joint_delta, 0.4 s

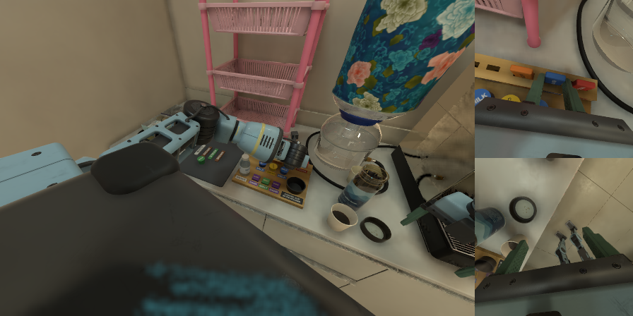R joints 89 43 -77 102 86 -98 92, 450 -216 161, 0 0 -100, -56 -83 0, 100. L joints 91 27 -108 84 38 -63 93, 624 179 58, 68 16 -71, 22 -98 -1, 33. Torso joints 519. Base. Head 39 43. Camera 73 51 549, 57 45 -68, 62 -78 0

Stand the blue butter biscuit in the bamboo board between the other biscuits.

L497499500497499502500497 B500500500
